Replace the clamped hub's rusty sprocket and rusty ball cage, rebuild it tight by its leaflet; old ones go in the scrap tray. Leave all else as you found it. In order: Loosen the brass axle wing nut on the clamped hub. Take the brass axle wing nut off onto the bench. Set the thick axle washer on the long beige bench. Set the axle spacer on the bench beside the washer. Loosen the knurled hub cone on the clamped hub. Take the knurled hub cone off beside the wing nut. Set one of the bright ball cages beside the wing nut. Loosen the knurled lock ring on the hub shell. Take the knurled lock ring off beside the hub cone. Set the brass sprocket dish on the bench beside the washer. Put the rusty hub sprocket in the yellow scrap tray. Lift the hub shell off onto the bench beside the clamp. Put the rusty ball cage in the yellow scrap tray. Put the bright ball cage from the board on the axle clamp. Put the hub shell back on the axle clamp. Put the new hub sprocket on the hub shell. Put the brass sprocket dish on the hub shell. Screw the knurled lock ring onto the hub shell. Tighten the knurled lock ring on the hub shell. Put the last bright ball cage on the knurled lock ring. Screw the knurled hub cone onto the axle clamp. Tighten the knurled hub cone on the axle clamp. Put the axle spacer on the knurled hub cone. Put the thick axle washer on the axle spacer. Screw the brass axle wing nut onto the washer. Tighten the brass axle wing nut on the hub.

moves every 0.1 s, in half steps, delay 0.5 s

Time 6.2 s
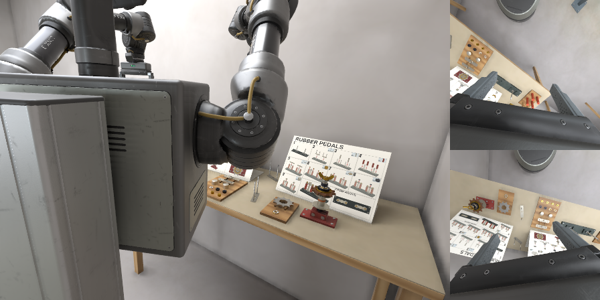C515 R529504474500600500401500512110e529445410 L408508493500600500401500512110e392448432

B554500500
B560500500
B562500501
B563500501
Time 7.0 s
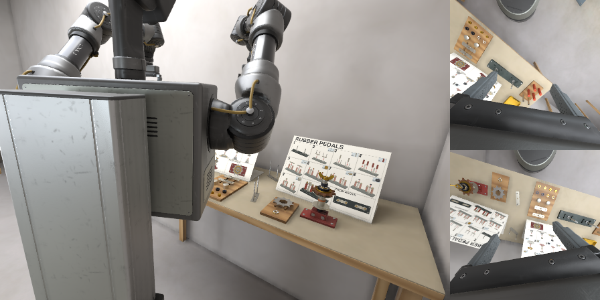C515 R532504503500600500401500511110e532445435 L410508521500600500401500511110e394449456

B524500500
B511500500
B502500495
B499500486
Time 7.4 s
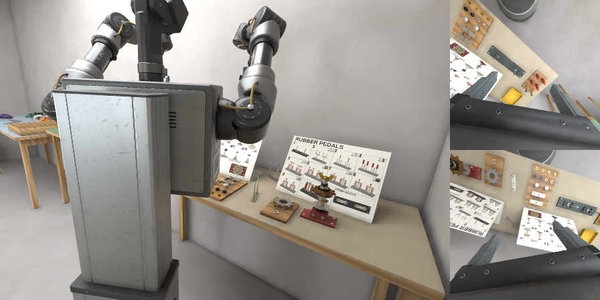C515 R535504527500600500401500511110e534445460 L413508545500600500401500511110e396449480

B499500473
R506502502 L506500502 B500500462
B500500451
R508504501 L508502503 B500500441
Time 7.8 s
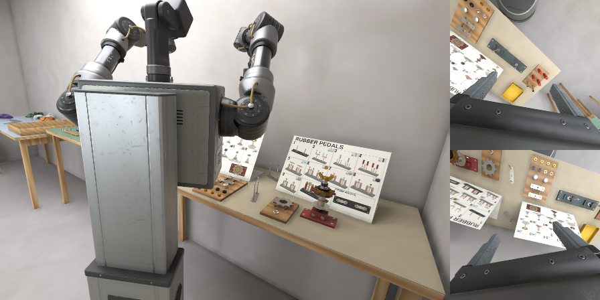C515 R536504535500600500401500511110e536445471 L414508553500600500401500511110e398449492

B500500433
R501496492 L502496494 B500500428
B500500424
B500500420
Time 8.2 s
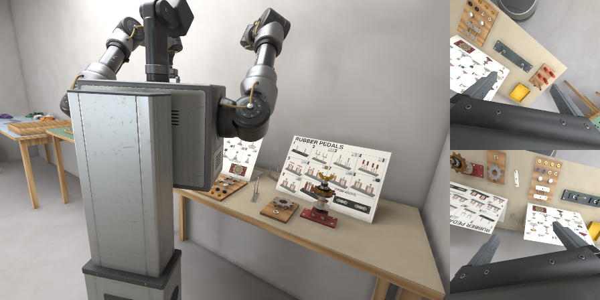C515 R546503527500600500402500519110e540445466 L426508555500600500402500519110e404449495

B500500417
B500500417
B500500419
B500500423
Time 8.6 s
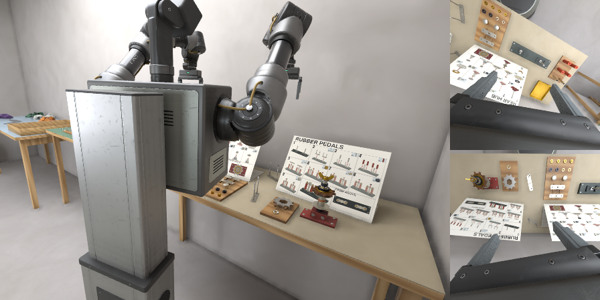C515 R573504503500600500409500541110e554444443 L463508557500600500409500541110e429449504

B500500428
B500500435
B500500444
B500500453
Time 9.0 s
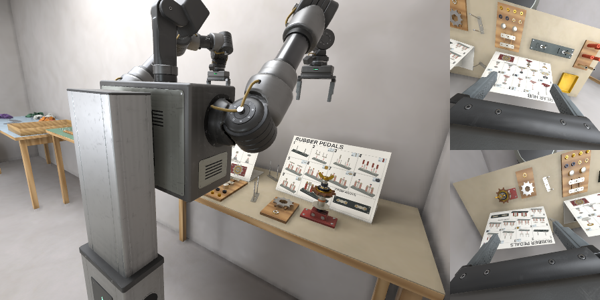C515 R592504477500600500419500559110e560445424 L495508552500600500419500559110e448449507

R498500502 L498500502 B500500464
L496500502 B500500475
B500500487
R498498506 L494500504
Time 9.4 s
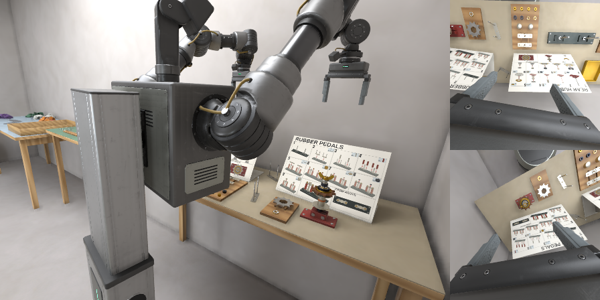C515 R606504444500600500434500575110e563444397 L528508539500600500434500575110e474449505

hold
L498500504
hold
hold
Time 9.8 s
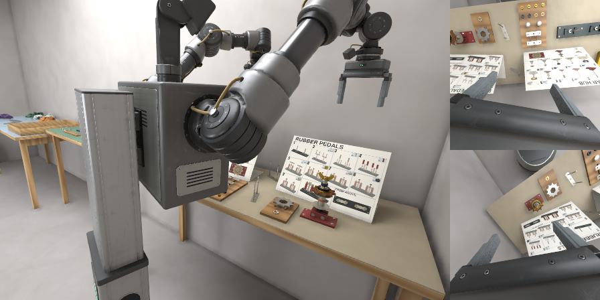C515 R609504432500600500440500580110e562445389 L539508533500600500440500580110e482449503

hold
hold
hold
R498502502500496500460
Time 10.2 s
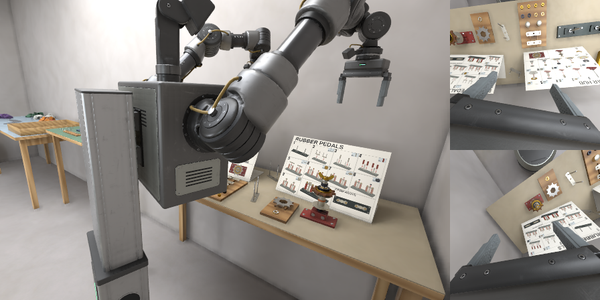C515 R608504433500600500440500580110e562445389 L538508534500600500440500580110e482449503

R495518508500480500460e505498484
R491540513500460500460e512500475
R484568523500432500500e524508472
R480588530500412500460e536522477
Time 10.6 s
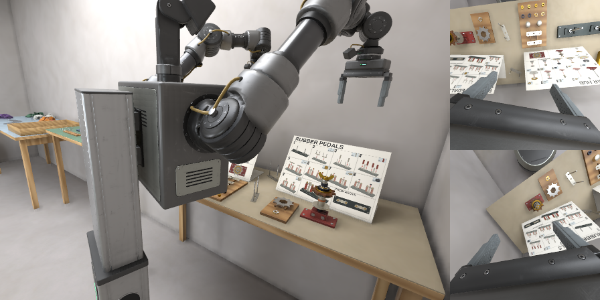C515 R609504433500600500440500580110e562445389 L538508534500600500440500580110e482449503

R477602538502398500460e543532487
R477604540502394500460e548544498
R475606540500392500460e549554510
R475604538500394500460e549562518
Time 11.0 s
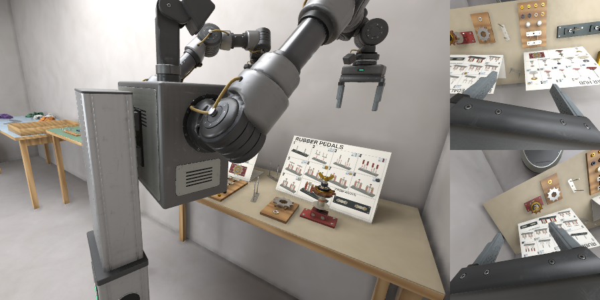C515 R607511435500600499421500562080e564445386 L538508534500600500440500580110e482449503

R475600536500396500460e540560523
R477594534502402500466e534558525
R482572527502424500500e522544522
R486552519500446500500
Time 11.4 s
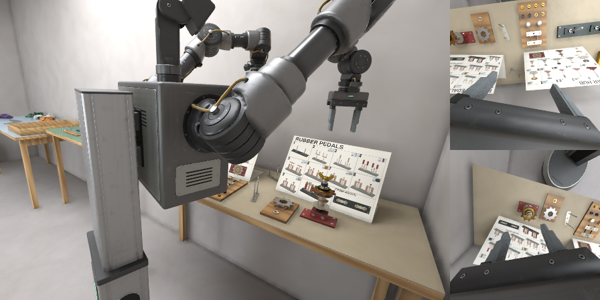C515 R602532443500600500400500493049e574453386 L538508534500600500440500580110e482449503

R493524509500472500500
hold
hold
R500500498
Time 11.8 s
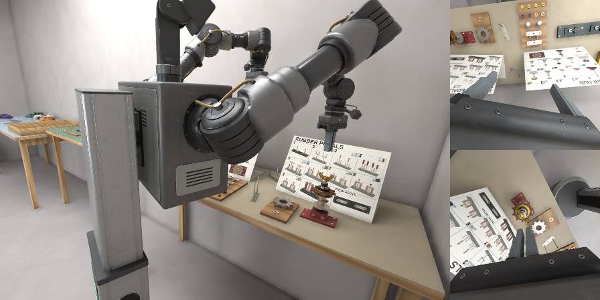C515 R598549449500600500422500437000e579462389 L538508534500600500440500580110e482449503

hold
hold
hold
R510518505
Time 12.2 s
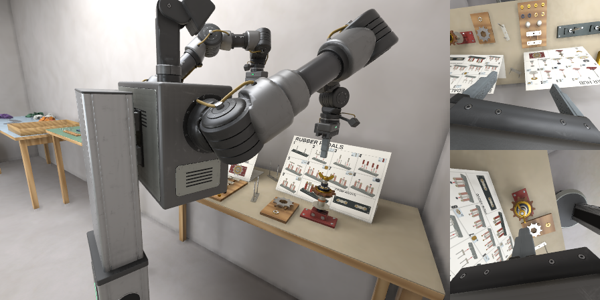C515 R597554451500600500434500425000e581466392 L538508534500600500440500580110e482449503

R519540510e517536515
R529558514e524556522
R533564515
R525564512
R511558507
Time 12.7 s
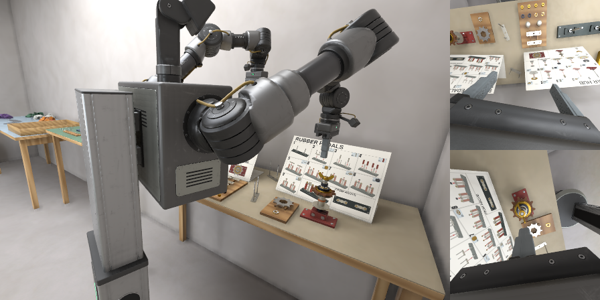C515 R597554451500600500434500425000e581466392 L538508534500600500440500580110e482449503

R490536505500508500500
R476514502500516500500
R472498500500522498500
R476498494500522498500
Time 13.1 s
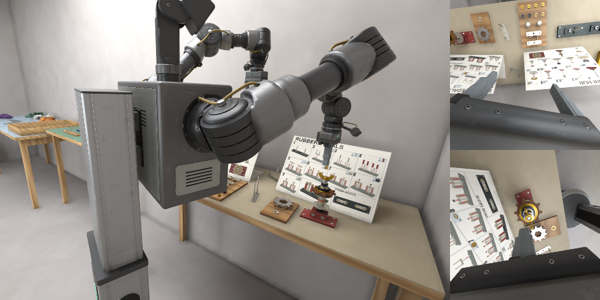C515 R603566454500600500434499425000e585478397 L538508534500600500440500580110e482449504

R479498490500522500500
R481500484500522502500
R478500476500522502500
R481500466500522500500
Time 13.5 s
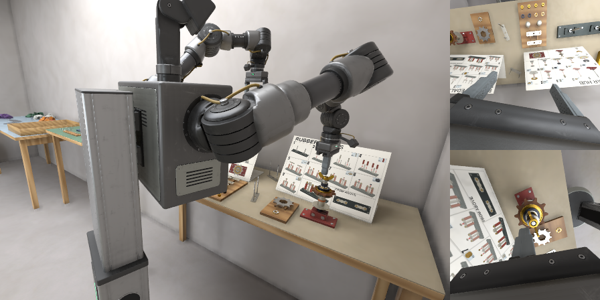C515 R600572455500600500429500430000e586481397 L538508534500600500440500580110e482449503

R493498457500522500500
R512498455500522502500e513496459
R535500463500522502500
R552500476500522500500
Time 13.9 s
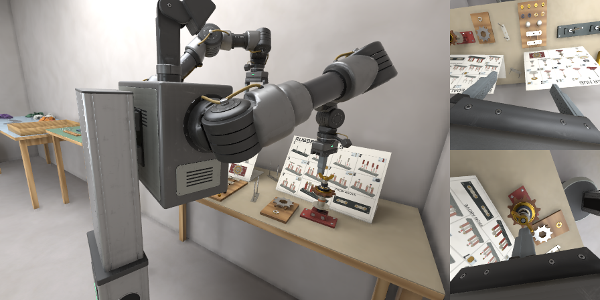C515 R597572453500600500420500440000e587481395 L538508534500600500440500580110e482449503

R556500504500522500500
R548498532498520500500
R520500554498520500500
R491500559500522498500
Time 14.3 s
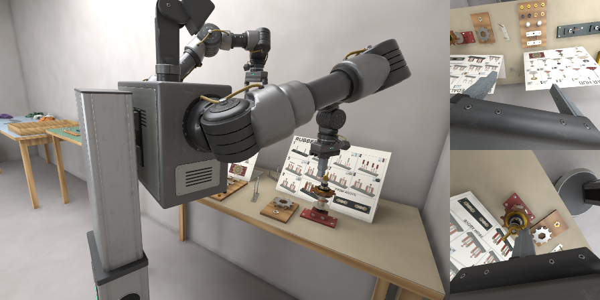C515 R597572445500600500411500455000e591481386 L538508534500600500440500580110e482449503

R462500545500522498500e485500533
R446498522502522500500e491488509
R445498488502522500500
R455498460502522500500
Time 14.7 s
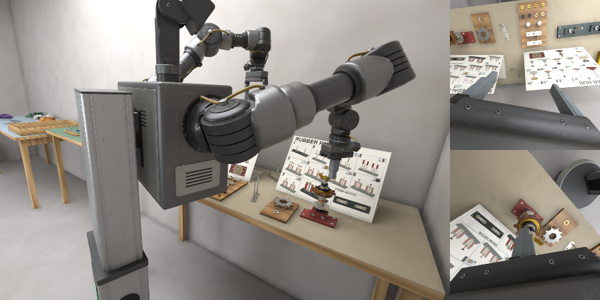C515 R606571447499600500405499468000e590483392 L538507533500600500440500580110e482449503

R485498443500522500500
R514498445500520502500
R543500461500522502500
R557500487500522502500
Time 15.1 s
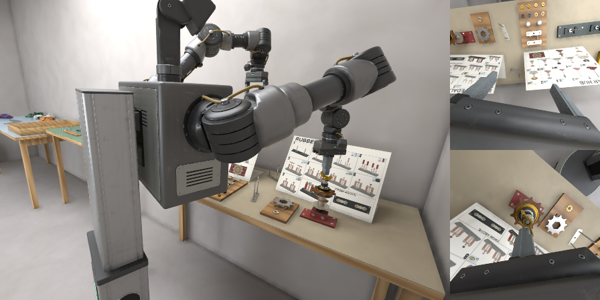C515 R600572454500600500401500483000e588482395 L538508534500600500440500580110e482449503

R553502518498522500500
R537502545498522500500
R505500559498522498500
R477500556500522498500
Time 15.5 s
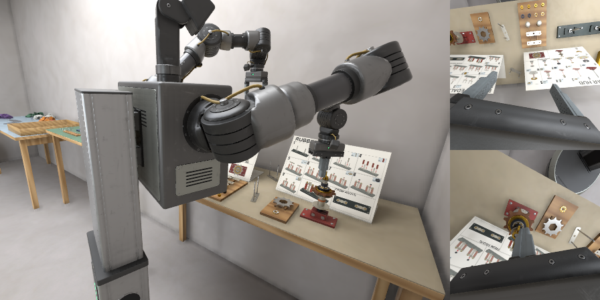C515 R598571444500600500400500498000e592483385 L538508534500600500440500580110e482449503

R451500532502520498500
R442498501502520500500e501490492
R450496470500522500500e507480466
R470498449500522500500
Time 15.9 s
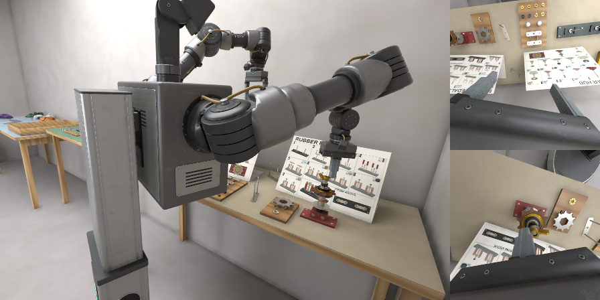C515 R606571447499600500401499512000e591485390 L538507533500600500440500580110e482449503

R505500442500522500500
R532500450500522502500
R552498476500522502500
R558500503498522500500
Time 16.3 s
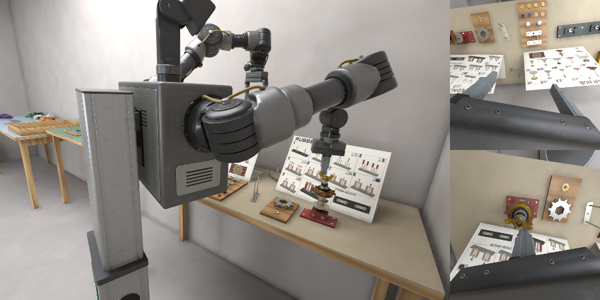C515 R599572454500600500404500526000e589485395 L538508534500600500440500580110e482449503

R543500536498522500500
R522498552500520500530
R505480541500512498500e479482538
R493462515e479458510
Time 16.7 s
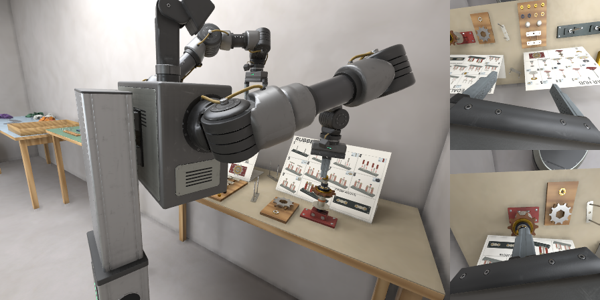C515 R599571444500600500409500542000e593484385 L538508534500600500440500580110e482449503

R475466492e489460487
R461482483
R471496484
hold
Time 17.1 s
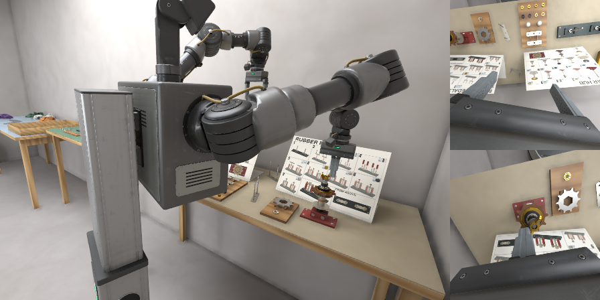C515 R606571449499600500416499554000e591486392 L538508533500600500440500580110e482449503

hold
hold
hold
hold
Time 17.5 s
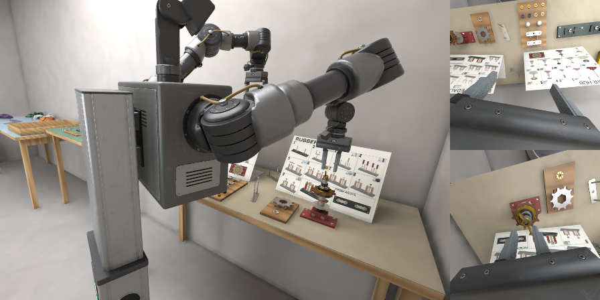C515 R602566449500600500417500555030e589480391 L538508534500600500440500580110e482449503

hold
hold
hold
R500502502500488500500
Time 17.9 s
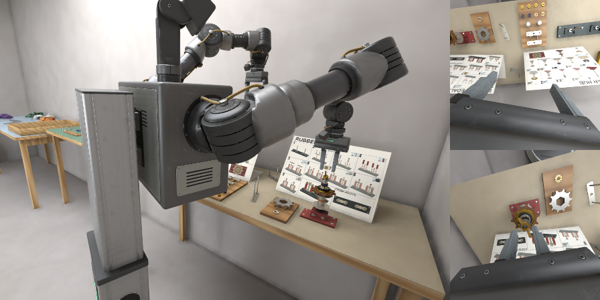C515 R601566449500600500417500555030e589480390 L538508534500600500440500580110e482449503

R500502500500474500500
R498502498500464500500
R498504498500462500500
R500516500500470500500
